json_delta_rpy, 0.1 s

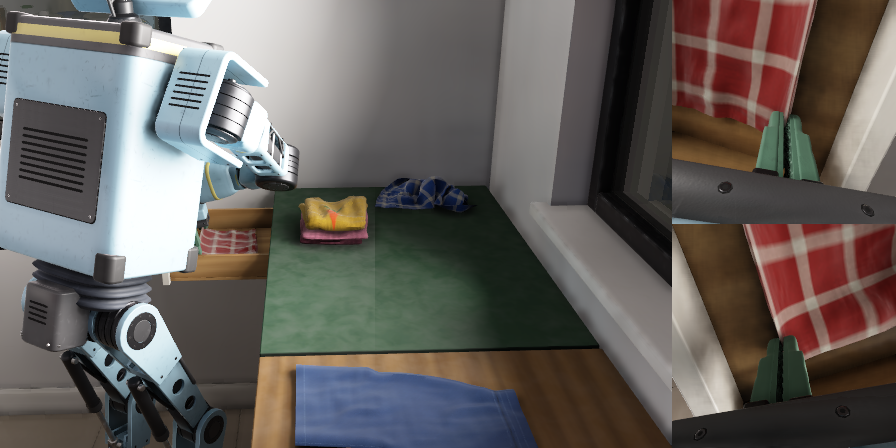R 318 88 749, 18 -12 -98, 53 -83 20, 2. L 466 189 749, 3 -22 -98, -54 82 -20, 4. Base. Camera -998 -1092 1533, 80 46 -38, 50 -87 0

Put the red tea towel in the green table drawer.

{"right": {"position": {"x": -0.6, "y": 0.7, "z": -1.0}, "rotation": {"roll": -0.4, "pitch": -0.1, "yaw": 0.4}, "grip": 0.01}, "left": {"position": {"x": -0.7, "y": 1.0, "z": -1.9}, "rotation": {"roll": 0.1, "pitch": -0.2, "yaw": -0.1}, "grip": 0.01}}
